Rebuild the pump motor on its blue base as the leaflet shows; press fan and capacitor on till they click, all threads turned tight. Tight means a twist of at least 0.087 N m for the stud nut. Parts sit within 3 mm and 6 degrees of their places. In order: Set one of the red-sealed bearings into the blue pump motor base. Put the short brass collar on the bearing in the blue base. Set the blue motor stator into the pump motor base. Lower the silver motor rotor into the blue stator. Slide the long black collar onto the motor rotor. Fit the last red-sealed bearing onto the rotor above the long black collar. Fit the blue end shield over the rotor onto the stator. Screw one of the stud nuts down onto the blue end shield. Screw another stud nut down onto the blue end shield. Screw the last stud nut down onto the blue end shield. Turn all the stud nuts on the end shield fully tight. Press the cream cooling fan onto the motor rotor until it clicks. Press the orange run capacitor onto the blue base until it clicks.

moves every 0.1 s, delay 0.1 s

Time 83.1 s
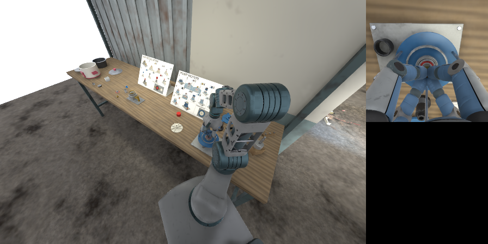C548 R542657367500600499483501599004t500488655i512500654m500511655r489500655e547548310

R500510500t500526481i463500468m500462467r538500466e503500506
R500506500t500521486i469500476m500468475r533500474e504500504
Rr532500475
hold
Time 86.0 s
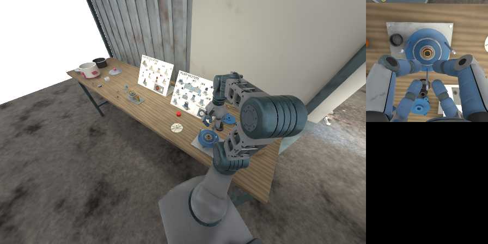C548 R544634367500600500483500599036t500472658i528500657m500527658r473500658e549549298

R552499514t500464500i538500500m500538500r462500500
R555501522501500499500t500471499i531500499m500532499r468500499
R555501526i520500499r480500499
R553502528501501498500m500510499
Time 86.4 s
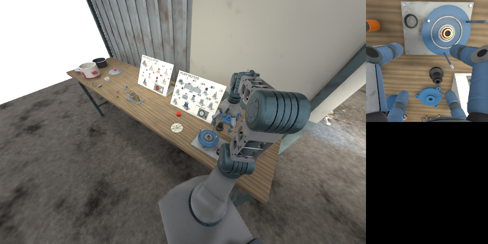C548 R565633372500600501483499599118t500430658i568500658m500567658r432500658e553548303

R552503530t500498500
R552504530502500499500
R552505529502500499500
R552506529502500498500
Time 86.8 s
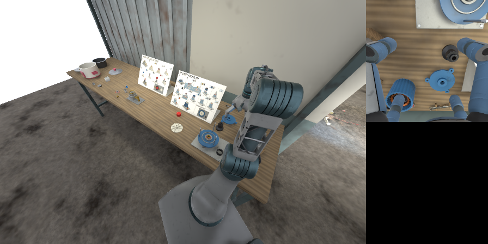C548 R587634384501600502484499599135t500423657i576500657m500577657r424500658e561551318

R552507530
R553508529
R553509527502500499500
R552509527502500498500
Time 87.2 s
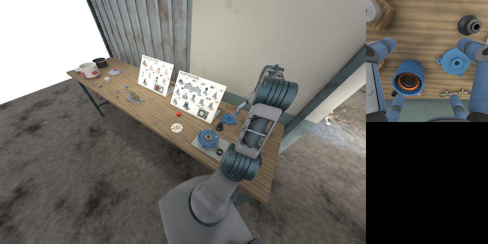C548 R609637396502600503484498599135t500423657i577500657m500577657r423500658e573559333

R551509525
R542508521
R531507516502500499500
R516503510
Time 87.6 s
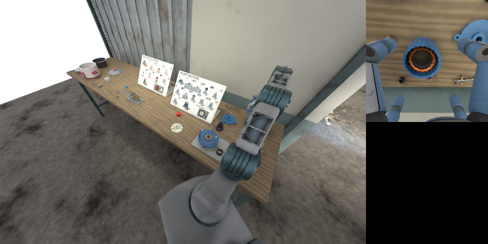C548 R630641406503600504484497599135t500423657i577500657m500577657r423500658e585574345

hold
hold
hold
hold
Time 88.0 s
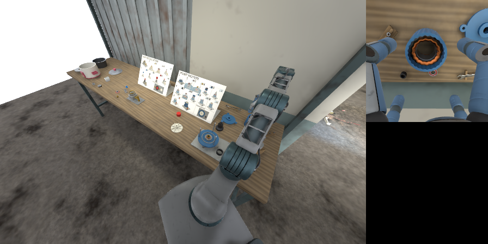C548 R634642408504600505484495599135t500423657i577500657m500577657r423500658e588579347

R499511498498500501500
R498523496497500502500
R499531496497500502500
R499531496497501502500
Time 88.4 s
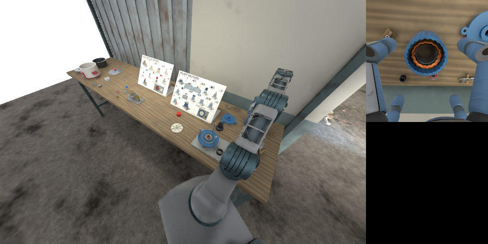C548 R634646408502600503484497599135t500423657i577500657m500577657r423500658e589580348

R499527497
R499521499499500501500e505507500
R500518499
R500517499
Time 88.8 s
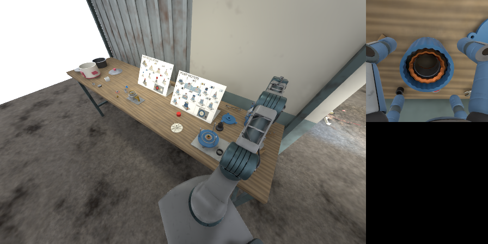C548 R633658406500600500484500599135t500423657i577500657m500577657r423500658e590583349

R499516500
R499513501
R501508500
hold
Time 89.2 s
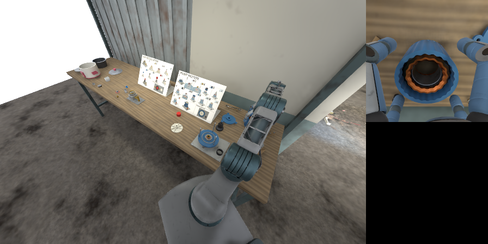C548 R633664406500600500484500599135t500423657i577500657m500577657r423500658e591585349

hold
hold
Rt500512500i487500500m500488500r512500500
hold
Rt500512500i487500500m500488500r512500500
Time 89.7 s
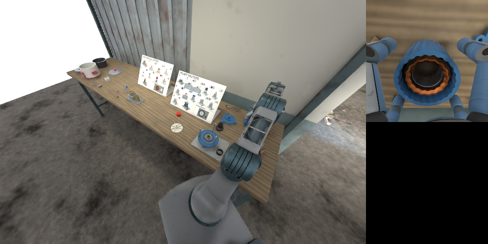C548 R633665406500600500484500599130t500426658i575500657m500575657r425500658e591585350

Rt500512500i488500500m500488500r511500500
Rt500511500i494500500m500488500r511500500
Rt500510499i484500499m500484499r516500499
Rt500523495i462500491m500463492r536500492
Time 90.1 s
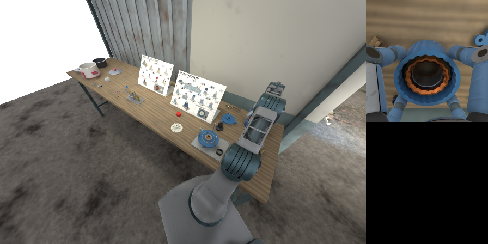C548 R633665406500600500484500599100t500441658i560500657m500560658r440500658e591585350

Rt500538489i442500478m500443479r556500479
Rt500541487i439500473m500439474r560500474
Rt500539488i441500475m500441475r558500476
Rt500537489i444500477m500443478r555500478
Rt500535491i446500480m500446481r553500481
Rt500533491i448500481m500448482r551500482
Rt500532492i449500482m500449483r549500483
Ri450500483m500450483r549500484
Rt500531492r548500484
R499499501
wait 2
R499489500
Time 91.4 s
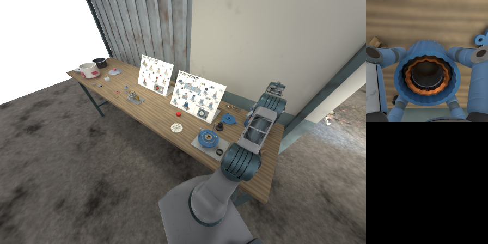C548 R633665406500600500485500599096t500443657i557500657m500558657r442500657e591585349

R499479500
R500470500
R500466499
R500464499
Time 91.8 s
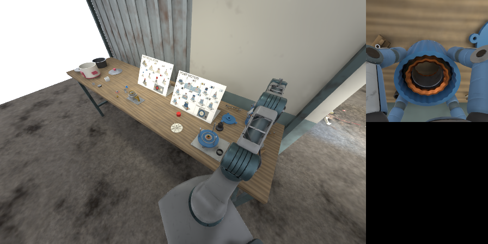C548 R633659406500600500484500599096t500443657i557500657m500558657r442500657e590584349

R500467500
R499478500
R499490499
hold
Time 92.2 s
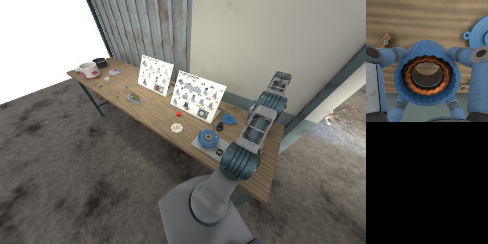C548 R633650406500600500484500599096t500443657i557500657m500558657r442500657e590582349

hold
hold
R484488497
R469481495
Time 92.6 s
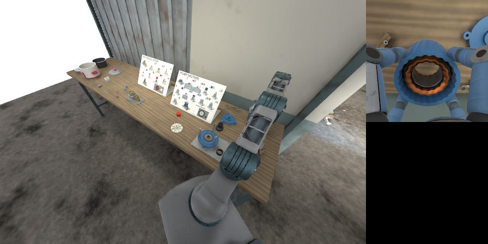C548 R633650406500600500484500599096t500443657i557500657m500558657r442500657e589583349

R452473492
R446469489e470461478
R443469487
R444467484
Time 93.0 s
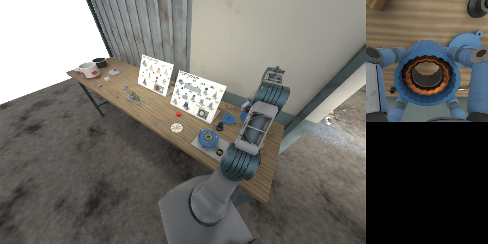C548 R614641403500600500484500599096t500443657i557500657m500558657r442500657e579568342

R444467483
R444467482
R445468480
R445469478
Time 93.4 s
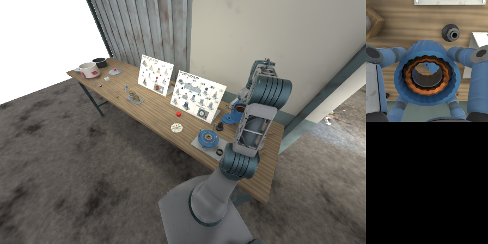C548 R591630396501600500484500599096t500443657i557500657m500558657r442500657e566556330

R445471475
R446474473
R446478470e483492463
R446483468
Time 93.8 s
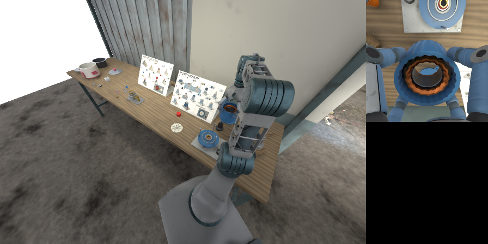C548 R568621386501600501484499599096t500443657i557500657m500558657r442500657e554550316

R448490464
R451496464500500501500
R460501469
R472503476
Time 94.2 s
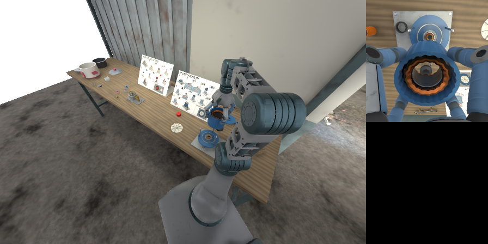C548 R547620371501600501484499599096t500443657i557500657m500558657r442500657e550549300

R485501487
hold
R499495500
R500495500500500500500
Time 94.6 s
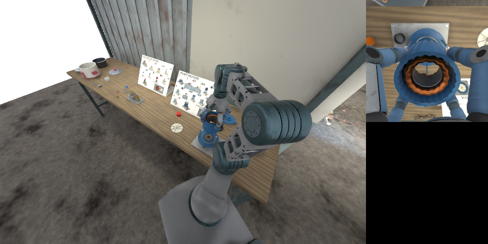C548 R542622367500600501484499599096t500443657i557500657m500558657r442500657e549550294

hold
hold
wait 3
R500495498
hold
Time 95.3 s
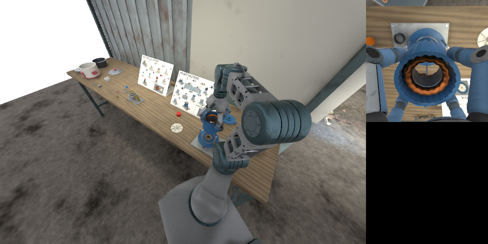C548 R542622367500600501484499599096t500443657i557500657m500558657r442500657e549550295

hold
hold
R500504500
R500515500500499500500
R500524500
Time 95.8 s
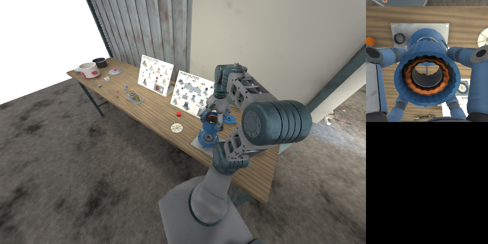C548 R542624366500600501484499599096t500443657i557500657m500558657r442500657e549550295

R500526500
R500527499
R500527499
R500525499
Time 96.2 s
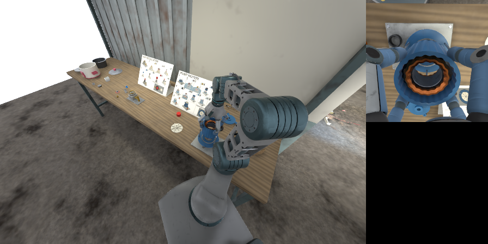C548 R542637367500600500483500599096t500443657i557500657m500558657r442500657e549549298

R500521499
R500515499
R500508499
R500504499
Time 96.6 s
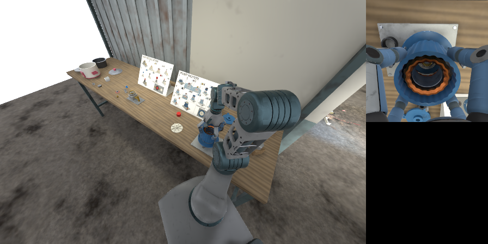C548 R542648366500600500483500599096t500443657i557500657m500558657r442500657e548549303

R500503499
R500501499
hold
hold
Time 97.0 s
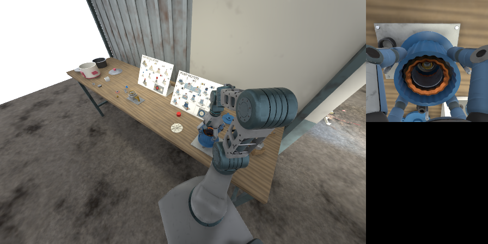C548 R542651367500600501484499599096t500443657i557500657m500558657r442500657e548549304

hold
R499499499t500516497i474500495m500474495r526500495
Rt500501500i501500500m500501500r501500500
Rt500498500i502500500m500502500r498500500
Rt500496500i504500500m500504500r496500500
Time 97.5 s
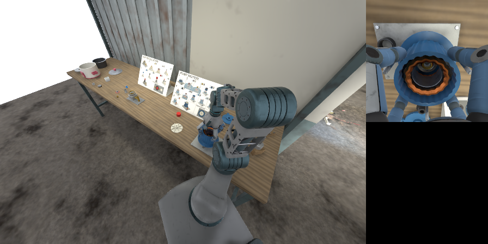C548 R542652367500600501484499599099t500442657i559500657m500560657r441500657e548549305

Rt500490500i510500500m500509500r491500500
R500500499t500489500m500510500r490500500
Rt500493501m500506500r493500500
Ri502500500m500501500r498500500
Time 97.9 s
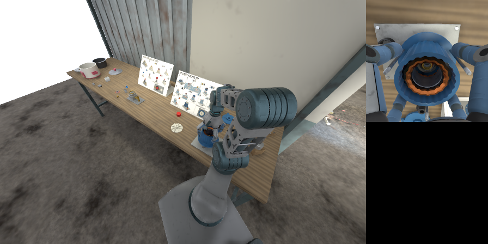C548 R542651367500600501483499599118t500432657i567500657m500569658r432500658e548549305

hold
Rt500501500
R500496500
R500489500
R500483500
